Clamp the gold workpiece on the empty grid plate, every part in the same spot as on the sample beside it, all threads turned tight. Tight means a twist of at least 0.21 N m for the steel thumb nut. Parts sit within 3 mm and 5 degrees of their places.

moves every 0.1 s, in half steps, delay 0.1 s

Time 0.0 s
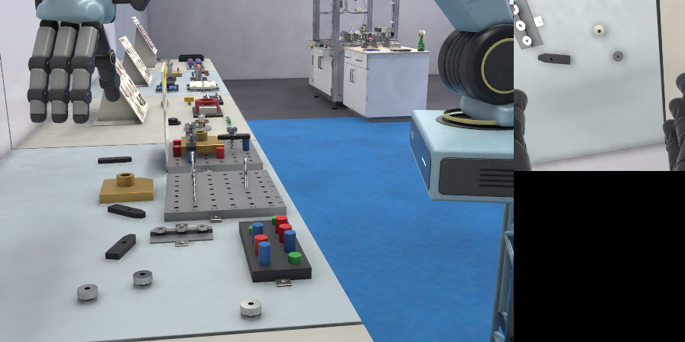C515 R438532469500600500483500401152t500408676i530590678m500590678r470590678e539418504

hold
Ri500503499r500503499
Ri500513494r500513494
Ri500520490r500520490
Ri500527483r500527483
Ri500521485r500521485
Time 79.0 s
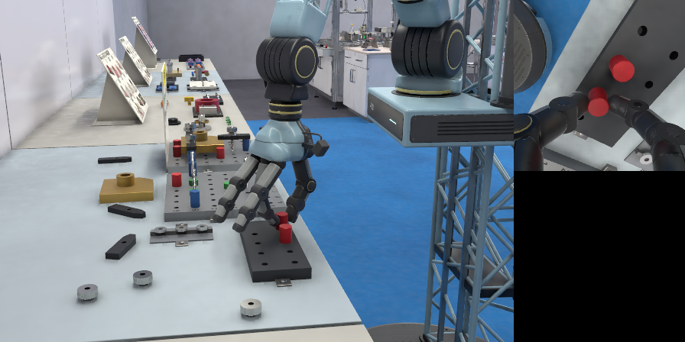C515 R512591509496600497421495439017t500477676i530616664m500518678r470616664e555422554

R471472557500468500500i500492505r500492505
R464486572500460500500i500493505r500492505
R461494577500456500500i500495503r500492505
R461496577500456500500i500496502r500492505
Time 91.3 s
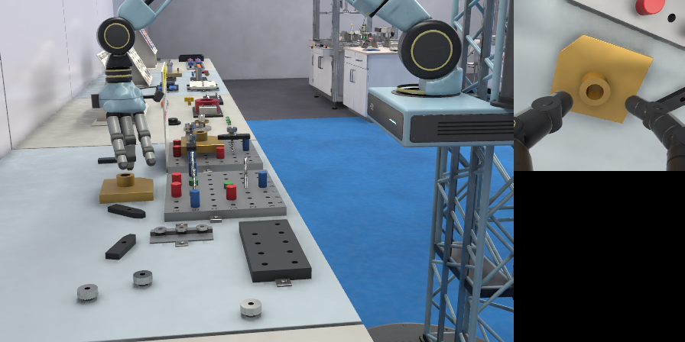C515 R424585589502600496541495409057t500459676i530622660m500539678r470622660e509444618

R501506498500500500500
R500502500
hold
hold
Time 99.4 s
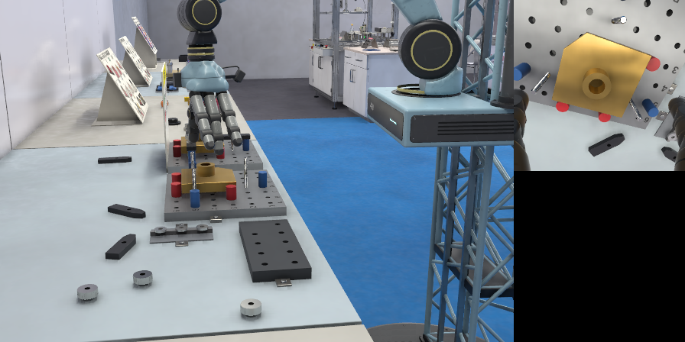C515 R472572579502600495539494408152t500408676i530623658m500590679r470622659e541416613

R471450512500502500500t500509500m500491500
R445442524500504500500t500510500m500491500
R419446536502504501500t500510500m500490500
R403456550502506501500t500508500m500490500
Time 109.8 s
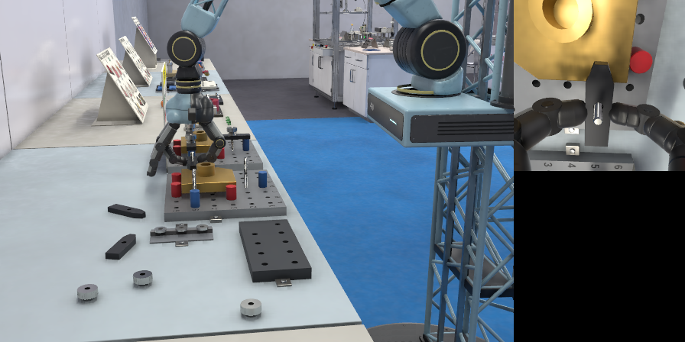C515 R462592600501600500401501489020t500476657i530597676m500520660r470595676e526427598

R502500501t500499500i500501500m500501500
Ri500501500
Rt500499500
R500500500t500499500m500500499
R500498500t500496500m500502500
R500494500t500492500i500509495m500508500r500510495
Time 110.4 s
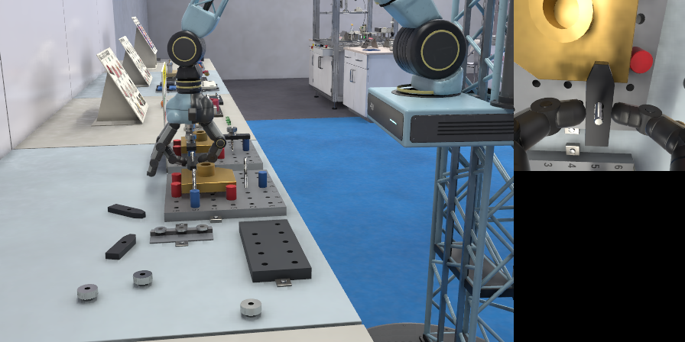C515 R462592600501600500401501489024t500474658i530597676m500522660r470595676e526427598

R500480500t500493500i500516491m500509500r500517491
R500468496t500497500i500520487m500506500r500517490
R496456480i500517488m500502500r500516489
R490452457500504500500i500512490r500513491
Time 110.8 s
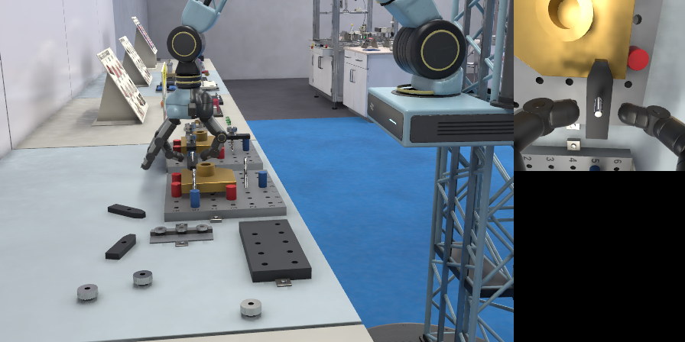C515 R462589600501600500401501489039t500468657i530612668m500530660r470609669e529425598

R481462426500508500500r500509493
R477474399500510500500i500504496r500506495
R472488385500510500500
R472494381500510500500r500503497
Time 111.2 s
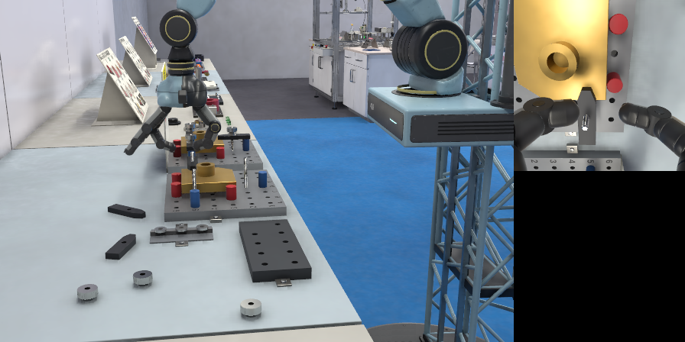C515 R458580585500600500400500494038t500468657i530623658m500530660r470620661e533423591

R474498382500510500500
R473500384500510500500
R472500383500510500500r500503497
R472500383499512502500r500503497
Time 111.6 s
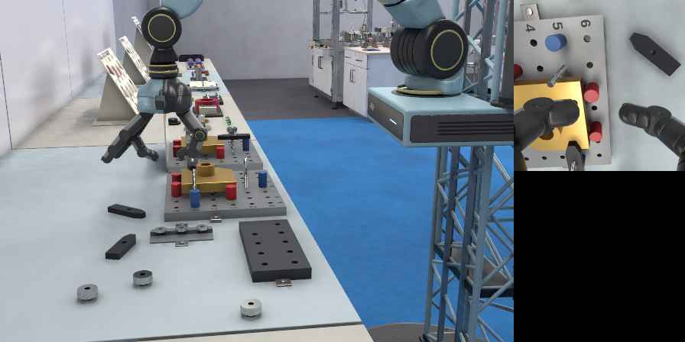C515 R452579559501600500400501502038t500468657i530624657m500530660r470619662e531427577

R472500383499512502500r500506494
R473500384497510501500
R474502382497510501500
R474504382499510502500e491544433
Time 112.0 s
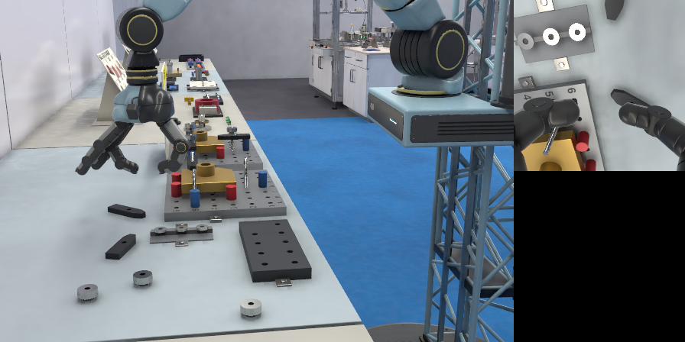C515 R446580534501600500401501511038t500468657i530624657m500530660r470618663e528435564

R473514384499510502500e488552429
R473530393499510502500
R480556423
R490576457497504501500
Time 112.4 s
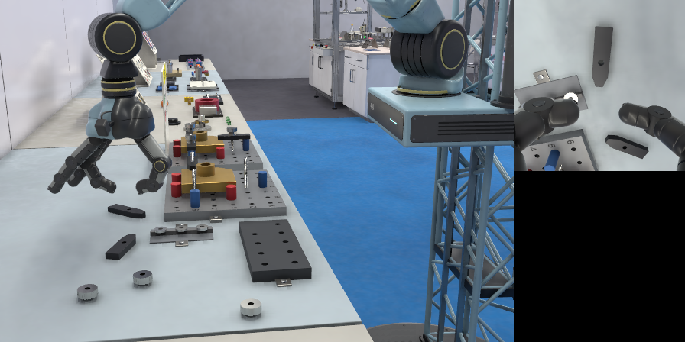C515 R440583509500600501402500519038t500468657i530624657m500530660r470619662e525446549

R496570485
R498552499
R499532502499500502500
R501520503
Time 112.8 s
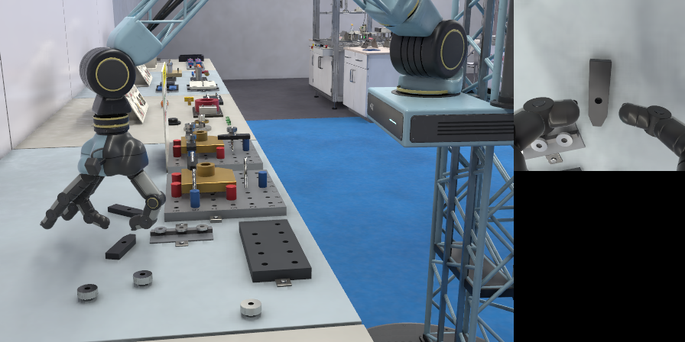C515 R438597503501600500402501520038t500468657i530624657m500530660r470619662e520456543

hold
hold
hold
hold
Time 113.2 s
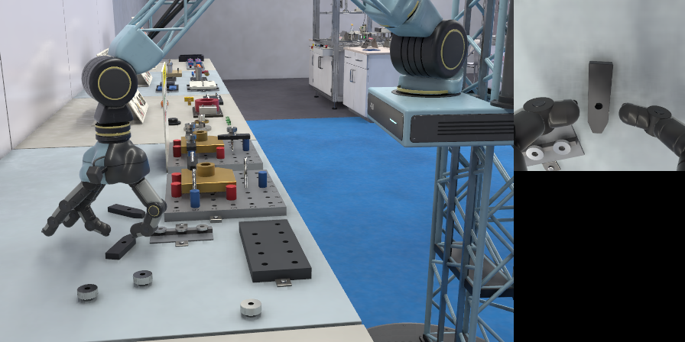C515 R439599503500600500402500520038t500468657i530624657m500530660r470619662e519457543

R497504501
R497510501500498500500
R498526499
R500540500
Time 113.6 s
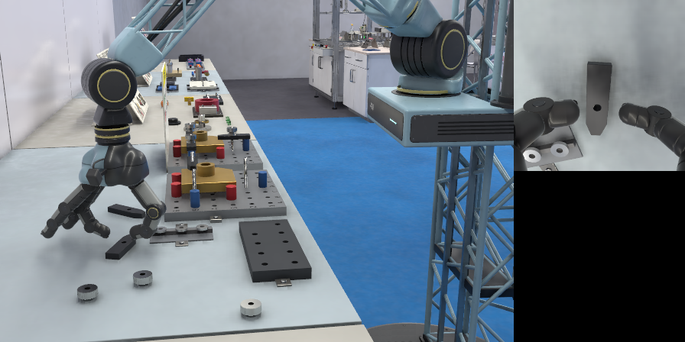C515 R438601503500600500402500520038t500468657i530624657m500530660r470619662e519458543

R502536501
R500518500
Rr500506495
Rr500506494
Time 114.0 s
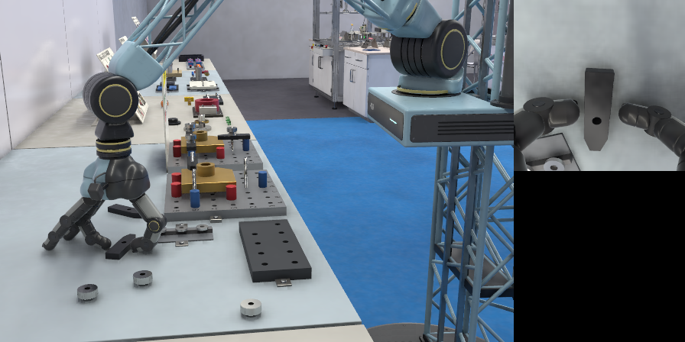C515 R438607503500600500402500520038t500468657i530624657m500530659r470620661e517461542

Rt500500501m500500501r500506494
Rr500504496
Rt500502501m500499501r500503497
Rt500505501m500496501
Rt500505500
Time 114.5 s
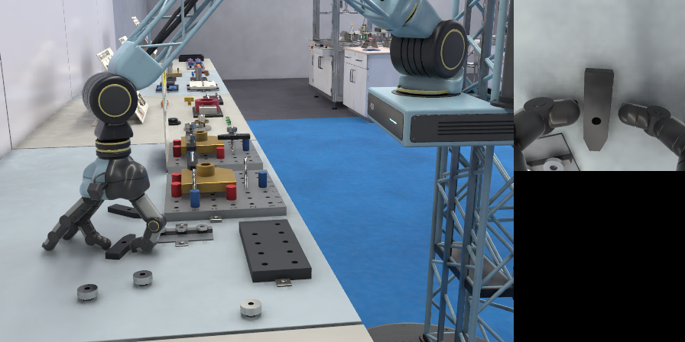C515 R438607503500600500402500520037t500469658i530624657m500529660r470621660e517461542

Rt500504500m500495500
Rt500503500m500495500
Rt500499500m500495500
Rt500497500m500496500
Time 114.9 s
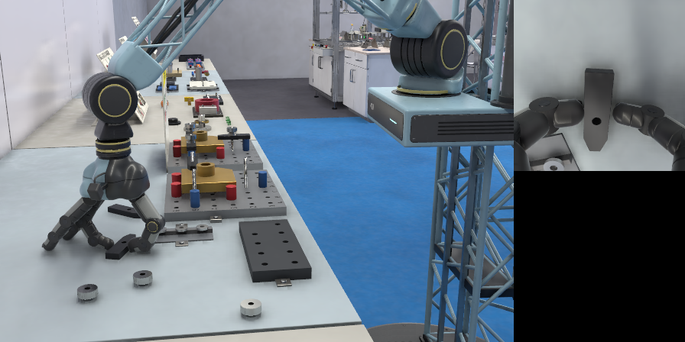C515 R438607503500600500402500520027t500473658i530624657m500523660r470621660e517462542

Rm500496500
Rm500496501
Rm500496501
Rt500503500i500499501m500498499r500503497
Rt500507499i500495504m500494497r500499500
Rt500509498i500493506m500491495r500495504
